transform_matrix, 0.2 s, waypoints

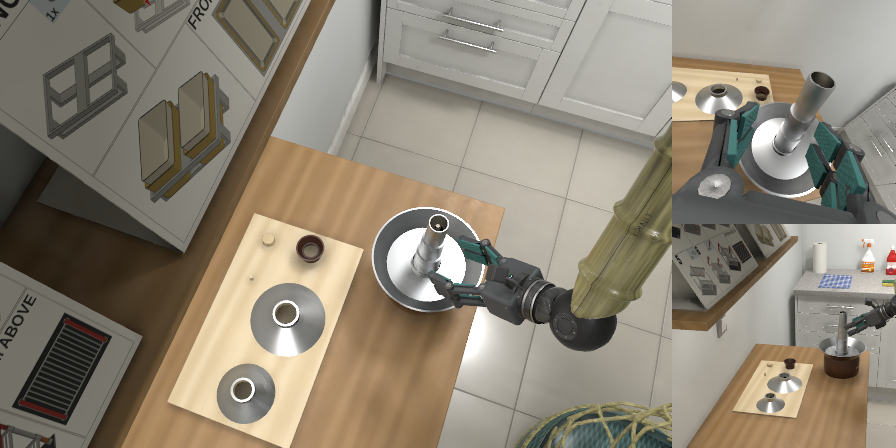R 665 -93 237, 80 -21 -57, -26 -97 0, 70. Camera 668 297 1196, 20 -35 -91, -90 -44 -2
matrix: 0.545 -0.260 0.797 0.665 -0.151 -0.966 -0.212 -0.093 0.825 -0.005 -0.565 0.237; gripper: 0.070

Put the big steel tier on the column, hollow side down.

matrix: 0.551 -0.212 0.807 0.677 -0.124 -0.977 -0.173 -0.048 0.825 -0.005 -0.565 0.230
